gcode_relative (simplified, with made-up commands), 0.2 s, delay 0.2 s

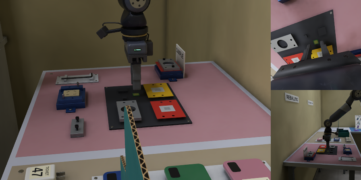R 564 -80 41, 0 0 -100, 31 95 0, 32. Camera 204 -869 368, 38 85 -37, 91 -42 -2

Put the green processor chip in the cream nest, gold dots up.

G91 G1 X0.8 Y0.4 Z-11.6 A0.0 B0.0 C0.0 S23.0
